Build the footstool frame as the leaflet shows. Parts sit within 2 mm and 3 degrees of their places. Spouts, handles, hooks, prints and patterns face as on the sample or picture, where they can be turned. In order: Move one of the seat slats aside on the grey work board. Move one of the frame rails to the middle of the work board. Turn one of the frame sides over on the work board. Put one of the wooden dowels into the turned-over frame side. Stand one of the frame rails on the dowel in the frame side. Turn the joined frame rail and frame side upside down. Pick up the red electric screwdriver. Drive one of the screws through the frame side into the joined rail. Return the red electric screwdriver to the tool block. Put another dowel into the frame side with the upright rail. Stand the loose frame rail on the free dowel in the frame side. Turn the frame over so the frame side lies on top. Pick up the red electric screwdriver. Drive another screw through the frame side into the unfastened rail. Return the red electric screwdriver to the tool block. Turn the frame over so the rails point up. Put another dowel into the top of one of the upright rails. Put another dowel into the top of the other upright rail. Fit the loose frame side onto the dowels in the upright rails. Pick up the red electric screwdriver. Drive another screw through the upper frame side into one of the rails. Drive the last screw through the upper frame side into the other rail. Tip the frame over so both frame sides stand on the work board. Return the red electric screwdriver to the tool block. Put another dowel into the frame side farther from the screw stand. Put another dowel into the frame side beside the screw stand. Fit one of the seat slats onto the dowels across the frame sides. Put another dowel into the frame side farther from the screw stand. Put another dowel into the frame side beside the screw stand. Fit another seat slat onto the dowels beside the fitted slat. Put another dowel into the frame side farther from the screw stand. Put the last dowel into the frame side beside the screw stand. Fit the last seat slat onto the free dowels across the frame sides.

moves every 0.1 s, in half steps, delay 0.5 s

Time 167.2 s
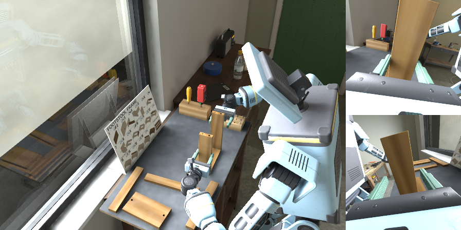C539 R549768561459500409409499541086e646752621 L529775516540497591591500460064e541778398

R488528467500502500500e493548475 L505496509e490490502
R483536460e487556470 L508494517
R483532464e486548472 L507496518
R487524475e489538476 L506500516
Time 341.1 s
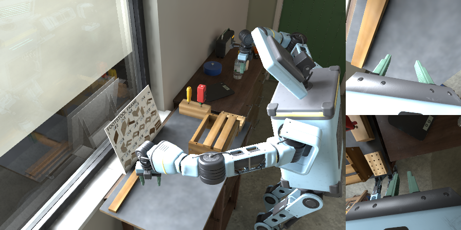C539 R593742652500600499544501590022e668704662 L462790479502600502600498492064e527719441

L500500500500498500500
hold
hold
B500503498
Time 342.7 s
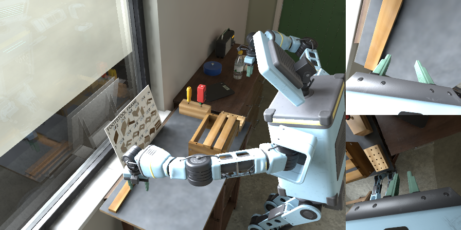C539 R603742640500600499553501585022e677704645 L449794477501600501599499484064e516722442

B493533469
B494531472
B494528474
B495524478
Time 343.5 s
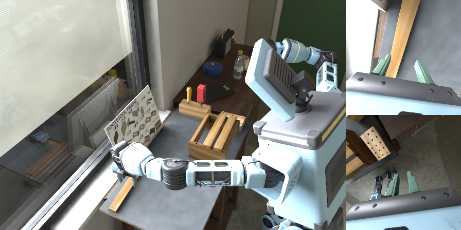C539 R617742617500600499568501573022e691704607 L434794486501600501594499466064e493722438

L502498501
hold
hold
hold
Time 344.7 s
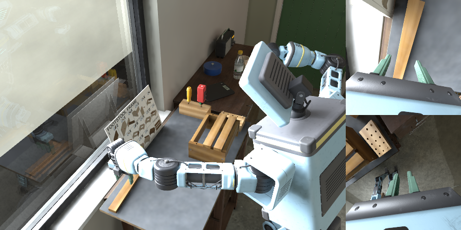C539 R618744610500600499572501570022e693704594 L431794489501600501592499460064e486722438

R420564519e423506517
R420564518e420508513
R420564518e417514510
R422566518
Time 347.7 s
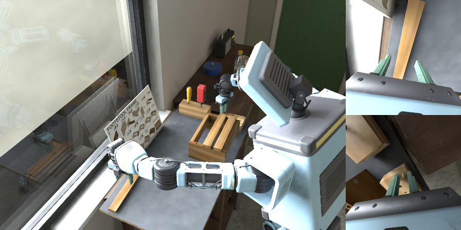C539 R565797623500600500572500570022e635721598 L431794489501600501592499460064e486722438

hold
hold
hold
hold
R500488500
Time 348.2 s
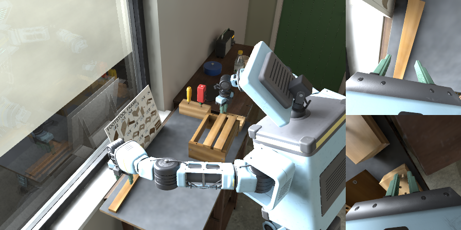C539 R565797623500600500572500570022e635722598 L431794489501600501592499460064e486722438

R500474500
R500452500
R497434497
R486418481e503454499
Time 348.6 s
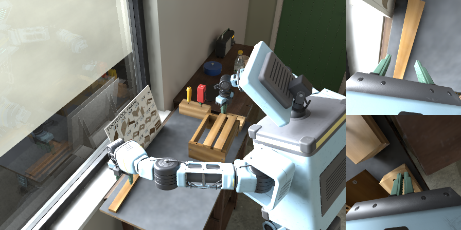C539 R565797623500600500572500570006e635722598 L431794489501600501592499460064e486722438

R478416460e493450495
R465426439
R455442424
R452466414
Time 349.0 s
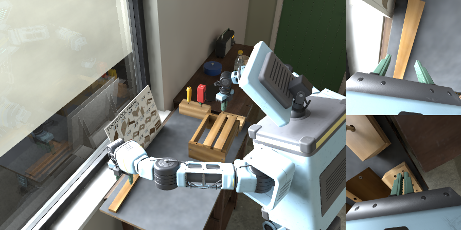C539 R565790623500600500572500570006e636719599 L431794489501600501592499460064e486722438

R450474410e460480482
R448482405e450480478
R447488407e448486475
R447496407e445494472
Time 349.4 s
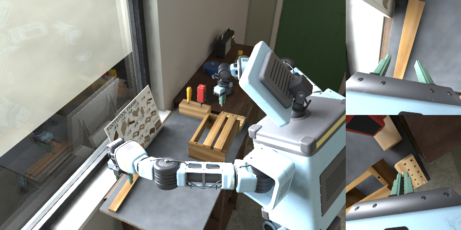C539 R559773613499600500572500570006e635710598 L431793489501600501592499460064e486722438

R447496407e442498468
R448502405e440498463
R446504404
R446502404
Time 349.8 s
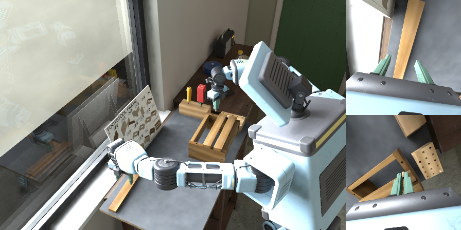C539 R548768593500600500572500570006e626705594 L431794489502600501592499460064e486722438

R448506405
R447510407e438504442
R448514410
R456518422
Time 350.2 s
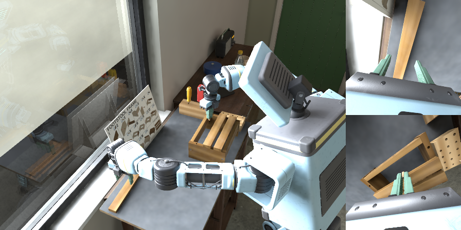C539 R537767573500600500572500570006e614704587 L431794489501600501592499460064e486722438

R465524439
R479524463
R490522483
R497512497
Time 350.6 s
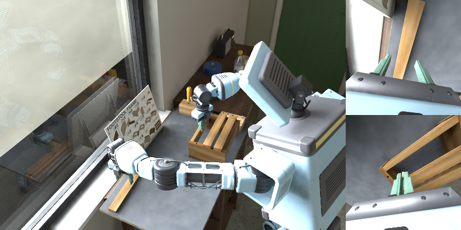C539 R525769552500600499572500570006e600705576 L431794489501600501592499460064e486722438

hold
hold
hold
hold
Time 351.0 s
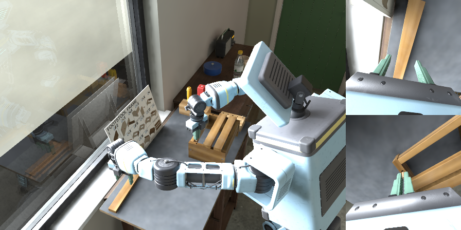C539 R519774540500600499572500570006e592709566 L430794489501600501592499460064e486722438

hold
R501506498
R502512496
R503516497
R503514499
R500516500
R500518500
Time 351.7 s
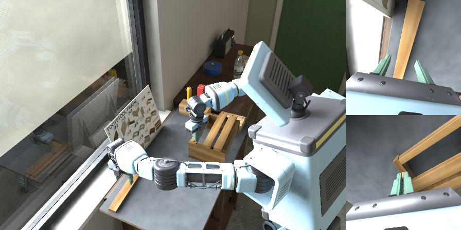C539 R518775540500600499572501570006e591710565 L431794489501600501592499460064e486722438

R500524500
R500526500e497508497
R500528500
R500530500
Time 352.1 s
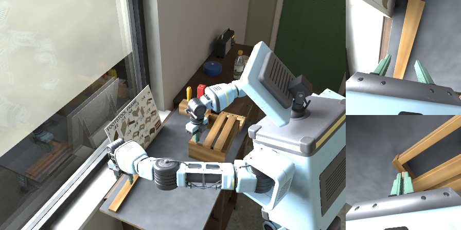C539 R519778540500600499572501570006e591712566 L431794489501600501592499460064e486722438

hold
R502522501
hold
hold
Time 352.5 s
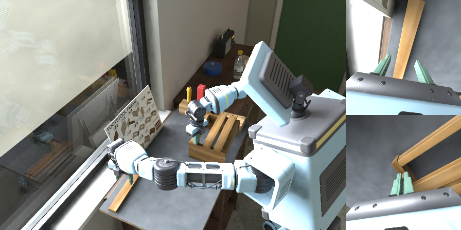C539 R519781540500600499572501570006e591713565 L431794489501600501592499460064e486722438

R500512500
R500502500501500498516
R500500500
hold
hold
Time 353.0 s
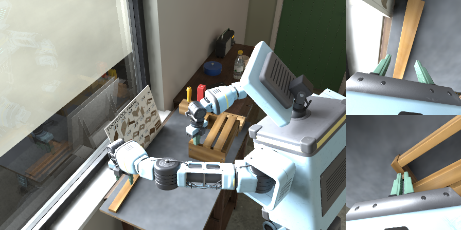C539 R519782540499600499572501570006e591713565 L431794489501600501592499460064e486722438

R500498500
R500488500
R501476503
R508462508
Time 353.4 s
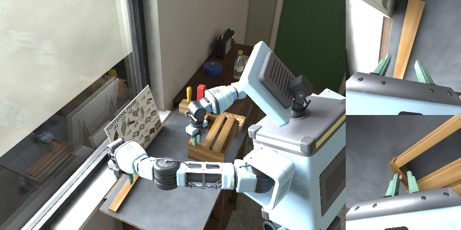C539 R519782540500600500572501570022e591713565 L430794489501600501592499460064e486722438

R518456519
R542460540e539466545
R563474560e559468565
R575484572e572476571
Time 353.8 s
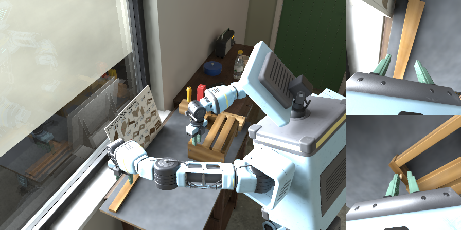C539 R519780540500600500572500570022e591713565 L430794489501600501592499460064e486722438

R582488577
R582492577
R584496578
R582496577e589494552
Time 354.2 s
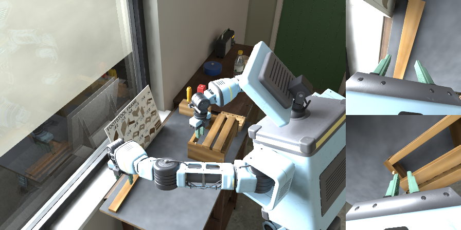C539 R525772546499600500572500570022e596707570 L430794489501600501592499460064e486722438

R582498577e588492543
R584502578e591498537
R582502577e591502531
R583508580e591508527
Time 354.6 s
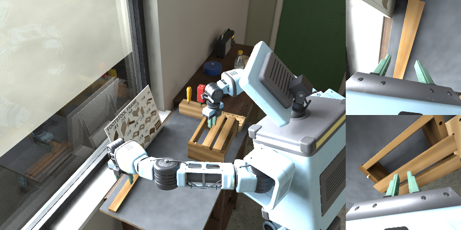C539 R543770563499600500572501570022e613703586 L431794489501600501592499460064e486722438

R582512577e587512520
R580518576e583514514
R578526576e581518509
R574542570e574524506
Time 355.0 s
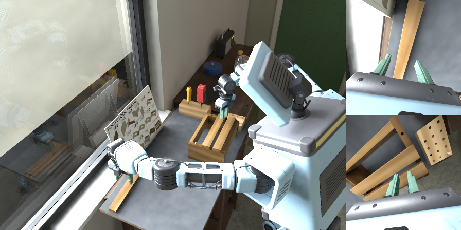C539 R560769580499600500572501570022e633702596 L430793489501600501592499460064e486722438

R568556564e559530504
R549566548e540532502
R530566531e519530502
R514552513e506520501
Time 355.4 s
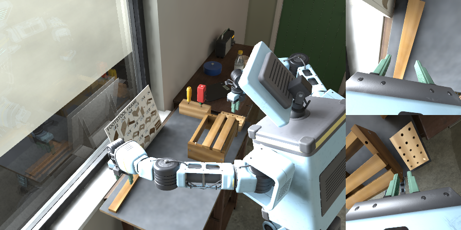C539 R578772597499600500572500570022e653705601 L430794489501600501592499460064e486722438

R507538505e499514502
R499516502
R500506500
hold
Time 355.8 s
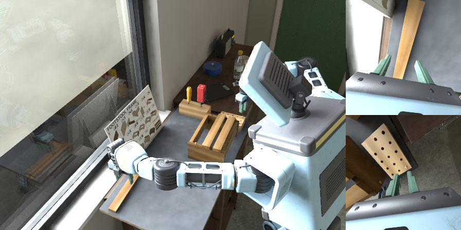C539 R591784609500600500572500570022e665711602 L431793489501600501592499460064e486722438

hold
hold
hold
hold
